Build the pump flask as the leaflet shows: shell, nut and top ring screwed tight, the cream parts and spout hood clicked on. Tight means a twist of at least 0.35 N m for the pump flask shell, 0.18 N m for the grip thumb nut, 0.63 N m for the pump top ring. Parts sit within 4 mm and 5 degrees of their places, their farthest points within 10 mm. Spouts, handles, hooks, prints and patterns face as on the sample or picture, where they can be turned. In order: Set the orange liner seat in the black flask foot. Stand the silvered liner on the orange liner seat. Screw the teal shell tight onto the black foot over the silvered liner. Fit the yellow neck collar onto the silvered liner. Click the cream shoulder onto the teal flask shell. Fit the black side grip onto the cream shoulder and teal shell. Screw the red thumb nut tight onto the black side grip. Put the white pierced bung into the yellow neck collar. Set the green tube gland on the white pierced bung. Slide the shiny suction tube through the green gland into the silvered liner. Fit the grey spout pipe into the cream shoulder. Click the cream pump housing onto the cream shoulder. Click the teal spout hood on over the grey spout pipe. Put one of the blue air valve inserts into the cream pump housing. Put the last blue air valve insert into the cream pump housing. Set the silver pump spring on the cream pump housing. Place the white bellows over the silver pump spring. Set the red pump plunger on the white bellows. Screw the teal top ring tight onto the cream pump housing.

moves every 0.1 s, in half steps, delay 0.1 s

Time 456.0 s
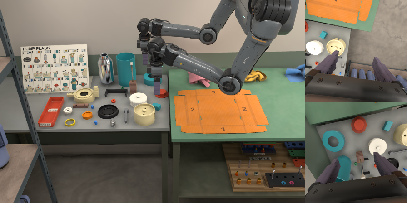C535 R482728688500600500497500400094e569679665 L497712583500600500497500400094e576682546

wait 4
Re499498508
hold
Re493496509
hold
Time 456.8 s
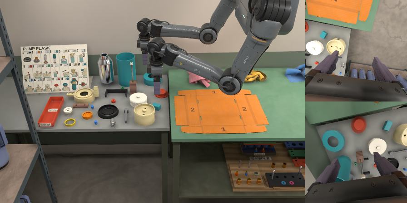C535 R482728688500600500497500400094e569679667 L497712583500600500497500400094e576682546

Re489494507
Re485492508
Re483492506
Re483490506
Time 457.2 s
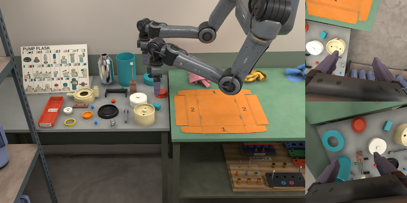C535 R482728688500600500497500400094e566677668 L497712583500600500497500400094e576682546

R492490499 L496492501501500506500
R482478500 L489482505500500514500
R466460502 L481466510501500528500
R451442502 L470450512501500540500
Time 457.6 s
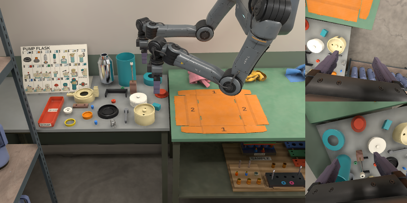C535 R479725688500600500497500400094e561674670 L495709584492600500497500400094e576683542

R445432501 L464436514500500548500
R445434501 L460428517501500555500
R456446501 L462424517503500557500
R470462500 L463422520503500557500
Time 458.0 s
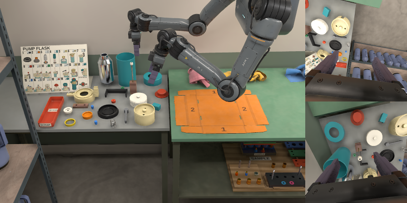C535 R467711688500600500497500400094e550666672 L487695587454589501498499400094e568680523

R486482500 L468428518502502553500
L470436514502502545500
R500500500 L472440513503500541500e397388439
L476442513501500538500e396374461
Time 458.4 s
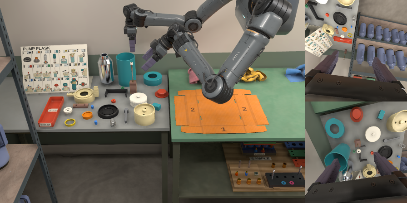C535 R464707688500600500497500400094e548664672 L481679591424565502497500400094e544658504

R498498500 L476446511502500536500e405366484
L481454510502500531500e427382501
L487466506501500522500e452410510
L494482503500500514500e474448511
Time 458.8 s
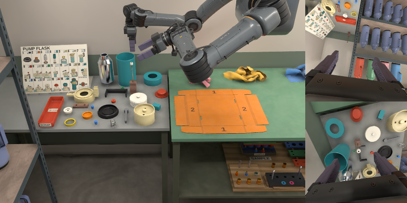C535 R464707688500600500497500400094e548664672 L476668593410543502498500400094e527632503

Le491482505
hold
hold
L500500500
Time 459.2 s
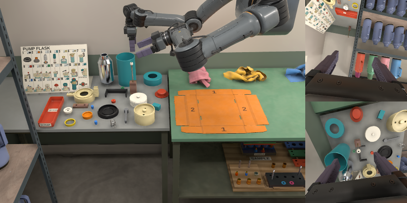C535 R464707688500600500497500400094e548664672 L475666593408539502498500400094e526629503

B500499503
B500498510
B499496520
B499494530
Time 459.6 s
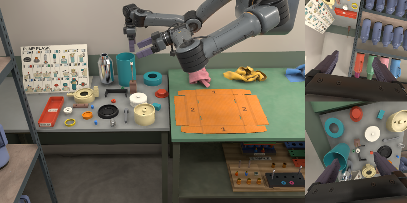C535 R462707686500600500499500400094e546664671 L475666591408539500500500400094e529629501

B499493540
B499491548
B498489556
B498488562
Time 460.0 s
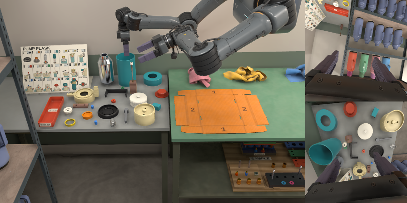C535 R452707669500600500513500401094e536664665 L478666577409539488513500401094e544629494

B499487568
B499487572
B498486575
B498485577
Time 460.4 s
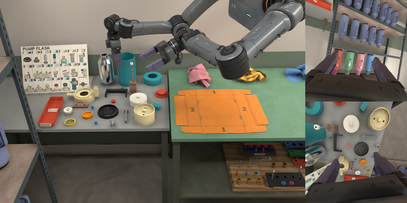C535 R440707638500600500534500406094e523664652 L485666554413539469534500406094e569629488

L500500502 B498485578
B499486576
B499486574
B498487571
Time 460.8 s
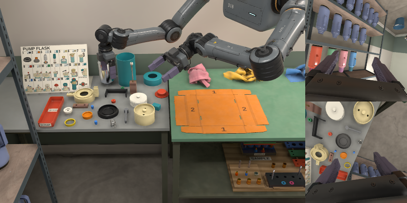C535 R436707603500600500555500417094e512664636 L499666531423539449555500417094e596629487

B498487566
B499488559
B499490552
B499492545
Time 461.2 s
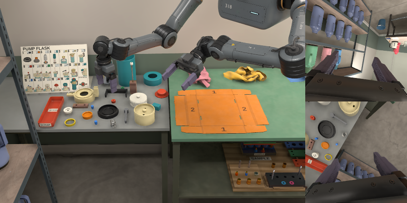C535 R438707573500600500571500429094e507664621 L515666516435539435571500429094e617629491

B499494536
B499495527
B499497517
hold
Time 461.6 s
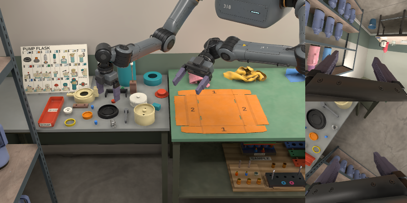C535 R442707558500600500578500437094e506664614 L524666509442539428578500437094e627629495

hold
hold
hold
hold
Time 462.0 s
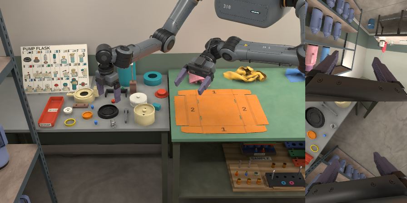C535 R442707557500600500578500437094e506664614 L524666509442539428578500437094e627629495

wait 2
R498502498500500502500
R496506498500500504500
R497508496497498506500
R497510496497498510500
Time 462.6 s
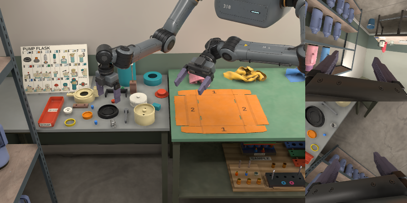C535 R442708557498600500578501438094e507665614 L524666509442539428578500438094e627629495

R495512493497500512500
R493514493496500514500
R491514493496498518500
R491516493496498520500e520512500
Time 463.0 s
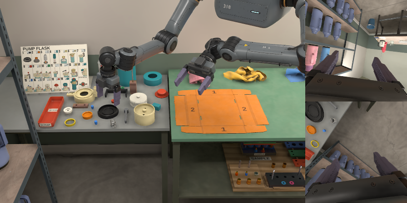C535 R440710555488599497578507438094e510668615 L524666509442539428578500438094e627629495

R491516495496498520500e523512497
R488514497495500522500e526516501
R490514501497500526500e530518504
R489512505499502528500e532518504
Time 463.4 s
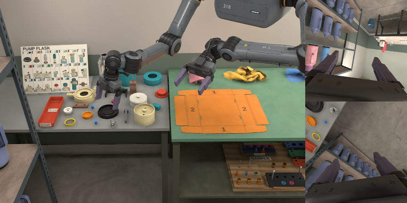C535 R438714555472596493577518438094e516671615 L524666509442539428578500438094e627629495

R491512507501502528500e534520504
R490508515502504531500e535520506
R493504521504506531500e539520507
R496500530506506533500e543518507
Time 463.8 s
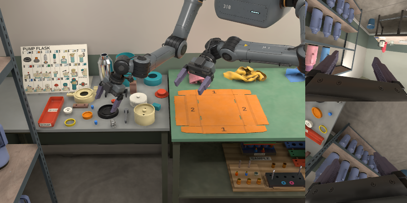C535 R436716557451587495569535437094e524675616 L524666509442539428578500438094e627630495

R500498536510508533500e547520510
R504494547512510534500e547518510
R511488556516512534500e549518510
R518484567520516533500e551514508
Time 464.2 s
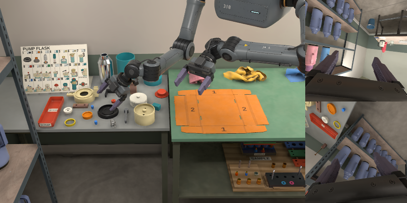C535 R436715566430572505553556436094e535679619 L524666509442539428578500438094e627630495

R523478577524518531500e551512508
R525468588526522531500e552510506
R511450604527532530500e539502491
R473436605514540518500e502486464
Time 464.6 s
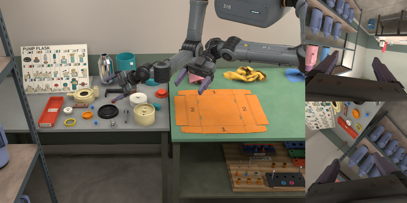C535 R441709585418550528528577442094e546681619 L525666509442539428578500438094e627630495

R433436582493542505500e465470439
R418446560476538497500e444458431
R425458549468534494500e440450432
R438470543465530492500e442444434
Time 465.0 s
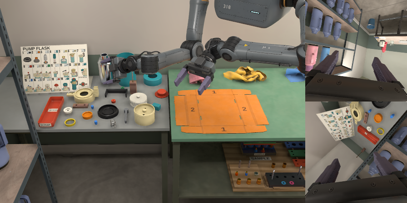C535 R428696603428551547507573432094e536673606 L524666509442539428578500437094e627629495

R449480534463528489500e445440439
R461488525461526487500e449436441
R472496515459522487500e452432446
R482504500460520485500e458428450
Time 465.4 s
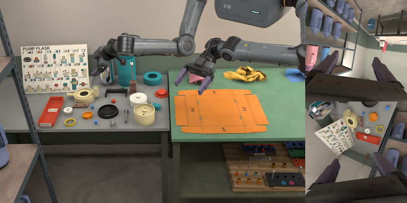C535 R417692610444570543496550413094e524659593 L524666509442539428578500437094e627629495

R490510483458518485500e462424453
R496508469457516487500e465422457
R498500471463522489500e468416462
R493484489474532495500e468412466
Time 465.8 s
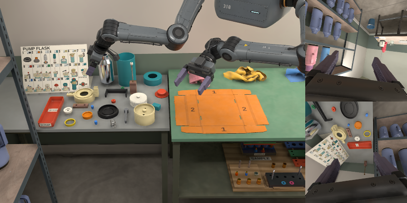C535 R415694605457587525486521403094e516641583 L524666509442539428578500437094e627629495

R489466511490544503500e469416474
R490454529501552506500e474418481
R496448534507552507500e478418485
R501448528511548507500e481424490
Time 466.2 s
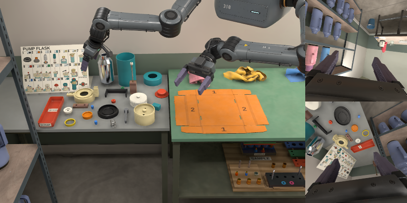C535 R413686609465588533453514413094e510622578 L524666509442539428578500438094e627630495

R503446521511546507500e484430496
R508444513509544509500e486428496
R513442506507544509500e488422499
R519446496501544508500e488418502
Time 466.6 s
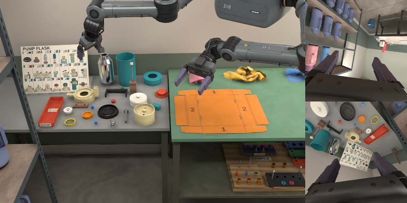C535 R415674612474583550425515435094e507606577 L524666509442539428578500437094e627630495

R522452485493540507500e491424507
R524460471485536506500e495422509
R525470461481534506500e497428512
R526472457479532503500e496432516
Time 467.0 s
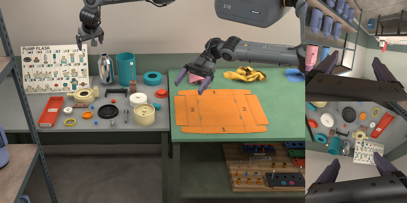C535 R420664607485585550408506460094e506589579 L524666509442539428578500437094e627629495

R526470453480528501500e496434520
R526468453480524501500e500436520
R526468453482522500500e501442520
R526468455484520500500e501448520
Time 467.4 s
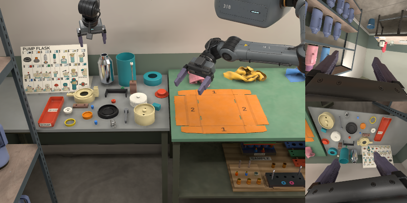C535 R426657597492592538402500480094e506575583 L524666509442539428578500437094e627630495

R522468456486518500500e503452521
R521468460486516498500
R521468462488512499500
R518470466490510499500
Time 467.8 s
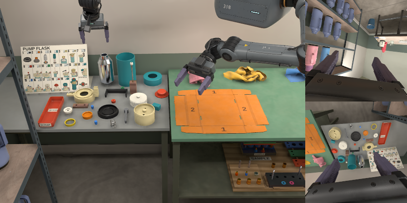C535 R431649588497596529400499493094e507565587 L524666509442539428578500438094e627630495

R518476470490510499500
R515478478492508499500
R512480481494506499500e502476512
R510484485496504500500e501478512
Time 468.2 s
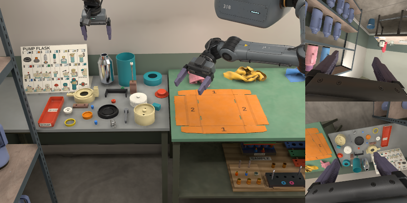C535 R434644581499597523400499500094e508560590 L524666509443539428578500438094e627630495

R507490491498504500500
R503494494498502500500
hold
R500500500
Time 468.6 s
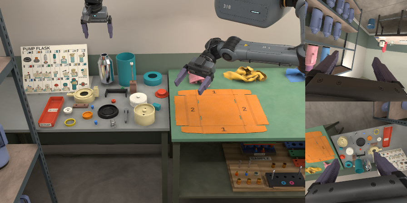C535 R435642579500598521400500502094e508558591 L524666509442539428578500437094e627629495

hold
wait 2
R500504500 L500504500
R500512500e498510502 L500510500e500510500
R500520500e498520502 L500518500e500524500
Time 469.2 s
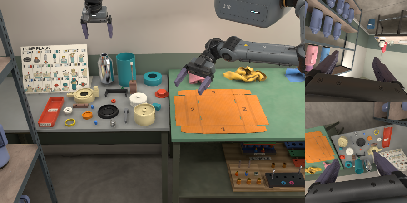C535 R436642579500598521400500502094e508559591 L524667509442539428578500438094e627630494

R500526500e498528502 L502528500e502532500
R500532500e500534502 L500534500e500534500
R500542500e500542500 L500540500e498538500
R502548500e498546498 L500548500e498538500
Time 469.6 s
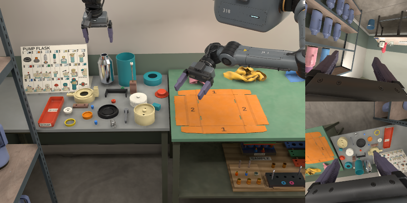C535 R435649579500598521400500502094e508567591 L524674509442539428578500438094e627638494

R500550500e498546498 L500552500e496536500
R500548500e498544498 L500548500e496540500
R500542500e500540500 L500540500e500540500
R500538500e500540500 L500538500e500542500
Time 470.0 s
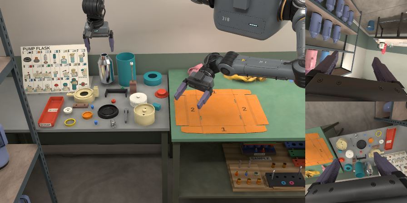C535 R436660579500598521400500502094e508577591 L524685509442539428578500437094e626646494

R500538500e500540500 L500540500e500542500
R500540500e500540500 L500542500e500540500
R500538500e500540502 L500540500e500540500
R500540500e498542502 L500540500e500542500
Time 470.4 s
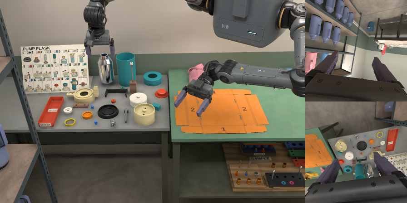C535 R436669579500598521400500502094e508586591 L524694509442539428578500437094e626655494

R500544500e498542500 L500542500e500544500
R500542500e500540500 L500540500e500542500
R500540500e500540500 L500540500e500540500
R500538500e500540500 L500540500e500540500
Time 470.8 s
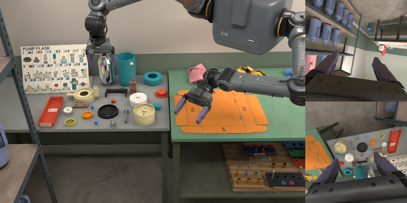C535 R435679579500598521400500502094e508595591 L524703509442539428578500437094e626665494

R500540500e500542500 L500540500e500540500
R500542500e500542500 L500542500e500542500
R500540500e500542500 L500540500e500544500
R500540500e500540500 L500540500e500542500
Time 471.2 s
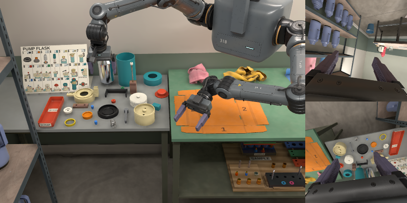C535 R435687579500598521400500502094e508602591 L524711509442539428578500438094e626672494

R500540500e500540500 L500540500e500540500
R502540500e500540500 L500540500e500540500
R500542500e498542500 L500542500e500540500
R500540500e498540502 L500540500e500542500
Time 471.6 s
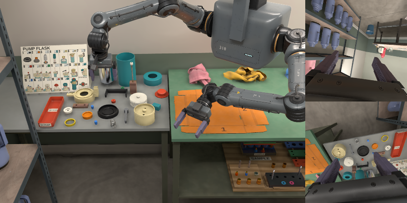C535 R436697579500598521400500502094e508614590 L524722509442539428578500438094e626683494

R500542500e498540502 L500540500e500542500
R500540500e500540500 L500540500e500542500
R500540500e498542500 L500542500e500540500
R500540500e500542500 L500542500e500542500
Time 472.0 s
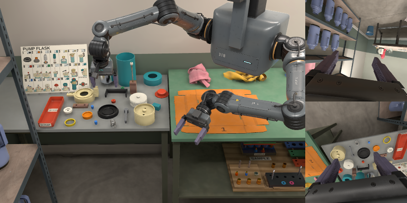C535 R436706579500598521400500502094e508623591 L524731509442539428578500438094e626693494

R500538500e500540502 L500536500e502546500
R500530500e500536504 L500530500e506548501
R500522500e500526504 L500522500e504536500
R500514500e500516502 L500514500e500520502
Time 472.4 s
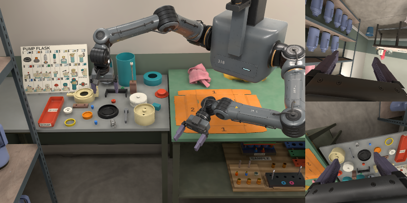C535 R436714579500598521400500502094e508631591 L524738509443539428578500438094e627702495

L500506500
hold
hold
hold
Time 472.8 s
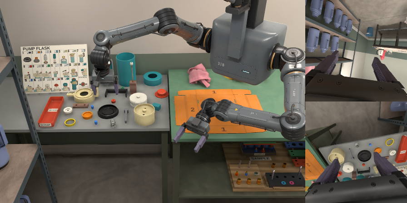C535 R436715579500598521400500502094e508631591 L524739509443539428578500438094e627703495

R500502500
R500504500500500500484
R493512507500502500500
R486522516498506500500
R476536529496510501500
